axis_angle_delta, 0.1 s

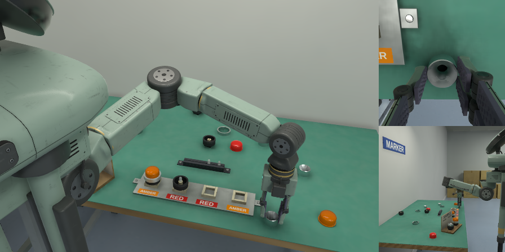R 562 -392 39, 0 0 -100, 26 -97 0, 36. Base. Camera -114 -499 716, 74 41 -52, 49 -87 1

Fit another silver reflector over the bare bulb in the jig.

position: 0.0 0.0 0.2; gripper: 2.8
